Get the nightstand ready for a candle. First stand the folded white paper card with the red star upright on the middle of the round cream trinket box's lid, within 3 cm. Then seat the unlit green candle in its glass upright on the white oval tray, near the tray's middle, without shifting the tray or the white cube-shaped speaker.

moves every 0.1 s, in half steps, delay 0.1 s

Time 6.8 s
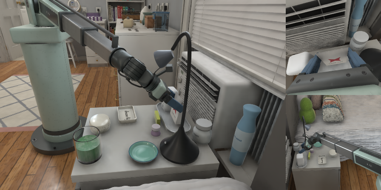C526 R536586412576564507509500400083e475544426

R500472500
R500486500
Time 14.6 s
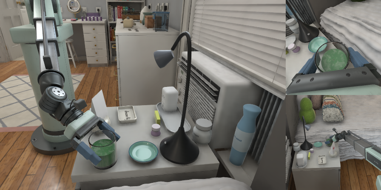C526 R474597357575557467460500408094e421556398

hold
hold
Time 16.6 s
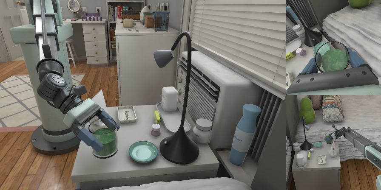C526 R478586360576557469462500408082e424547400

R565490561500488500500
R572490576500486500500
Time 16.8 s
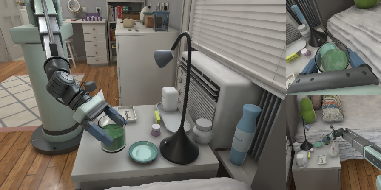C526 R483586365577557471465500406082e426546402

R576492583500482500500
R577494585499480498500
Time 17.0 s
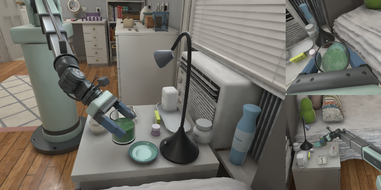C526 R493585376579557477472500404082e436545410

R575494585499480498500
R574494588500478500500
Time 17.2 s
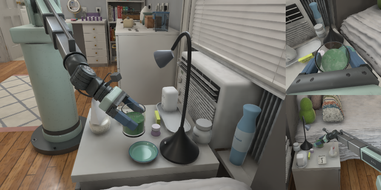C526 R501584385580557482479500402082e442545416

R572496585500476500500
R576496583500474500500
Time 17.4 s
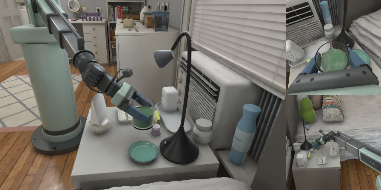C526 R508584394582557489487499401082e448545420

R581496580502472499500
R582498568502472499500
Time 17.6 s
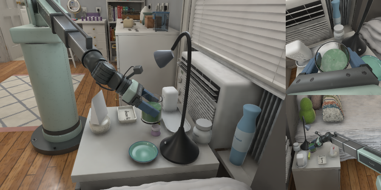C526 R517584403582557498498500400082e455545424

R582500555500472500500
R573504537500476500500
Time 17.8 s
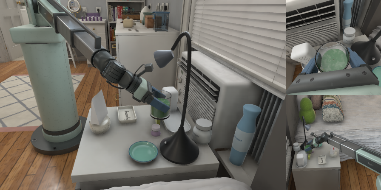C526 R526584410582557507508500400082e463545425

R562508525500480500500
R545518518500484500500
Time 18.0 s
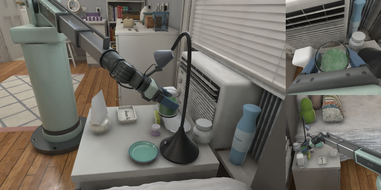C526 R531585412581557511514500401082e467545424

R531526518500488500500
R513532513500492500500
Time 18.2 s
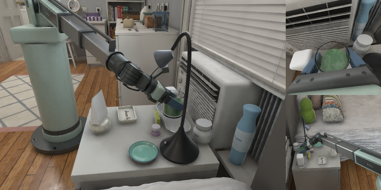C526 R536588415580557517520500402082e474549423

R505536511500492500500
R500530504
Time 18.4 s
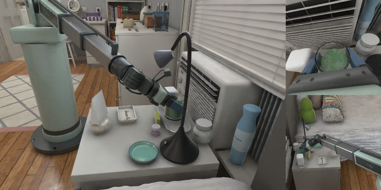C526 R537591416580557518522500403082e475550423

R498522501
R498514501
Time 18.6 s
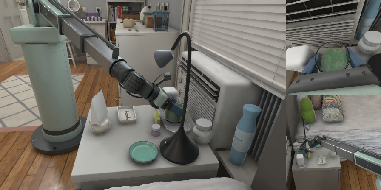C526 R537595416580557520524500403082e475555423

R500508500
R500502500
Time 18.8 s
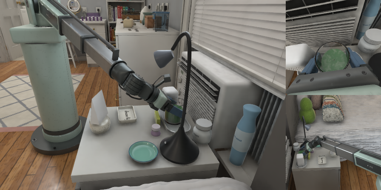C526 R537596416580557520524500403082e475556423

hold
hold
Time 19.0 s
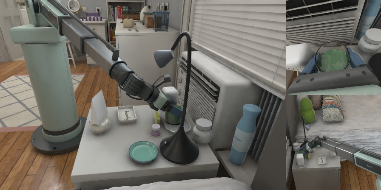C526 R537596416580557519524500403082e475556423

R500498500
hold
hold
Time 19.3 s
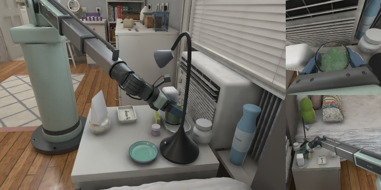C526 R537596416580557519524500403082e475556423

hold
R500500500500500500510
R500500500500500500504
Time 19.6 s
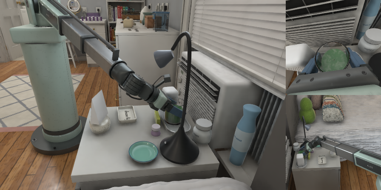C526 R537596416580557519524500403082e475556423

hold
hold
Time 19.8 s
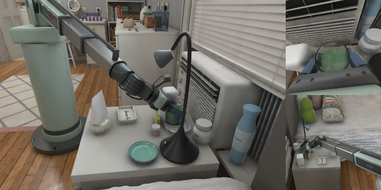C526 R537596416580557519524500403086e475556423

hold
hold
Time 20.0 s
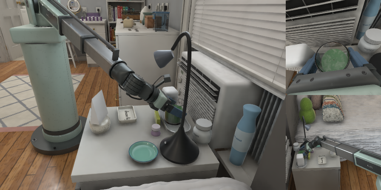C526 R537596416580557519524500403086e475556423

hold
hold
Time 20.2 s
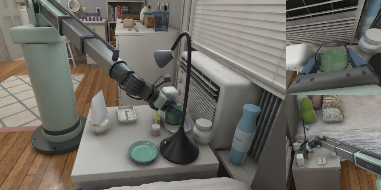C526 R537596416580557519524500403086e475556423

R487496497
R474492493
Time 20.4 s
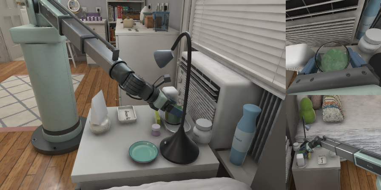C526 R537596416580557519524500403086e475556423

R459486490
R451480487
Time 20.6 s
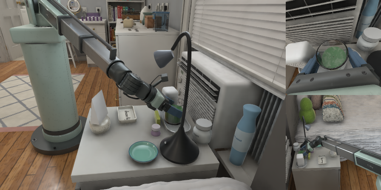C526 R532594415580557519524500403086e471554422

R442474487
R435470486
